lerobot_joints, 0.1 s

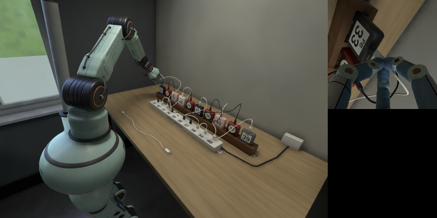R joints -41 45 84 -69 33 97, 606 371 146, 68 -4 -73, 73 0 68, 0, tips 0 -6 147, 7 5 148, -6 5 148. Torso joints 315. Base. Camera -100 -619 556, 53 71 -48, 81 -58 3
{"j1.pos": -40.8, "j2.pos": 44.8, "j3.pos": 83.8, "j4.pos": -69.4, "j5.pos": 33.2, "j6.pos": 96.8, "grip.pos": 0, "thumb_x.pos": 0.0, "thumb_y.pos": -5.9, "thumb_z.pos": 147.1, "index_x.pos": 6.6, "index_y.pos": 5.5, "index_z.pos": 147.7, "middle_x.pos": -6.2, "middle_y.pos": 5.3, "middle_z.pos": 147.7, "t1.pos": 314.6, "forward.pos": 0.0, "left.pos": 0.0, "turn_left.pos": 0.0}

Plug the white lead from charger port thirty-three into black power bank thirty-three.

{"j1.pos": -40.7, "j2.pos": 45.9, "j3.pos": 83.6, "j4.pos": -69.9, "j5.pos": 32.9, "j6.pos": 97.5, "grip.pos": 0, "thumb_x.pos": 0.0, "thumb_y.pos": 0.4, "thumb_z.pos": 143.8, "index_x.pos": -2.3, "index_y.pos": -1.7, "index_z.pos": 142.4, "middle_x.pos": 3.1, "middle_y.pos": -1.6, "middle_z.pos": 142.1, "t1.pos": 314.1, "forward.pos": 0.0, "left.pos": 0.0, "turn_left.pos": 0.0}
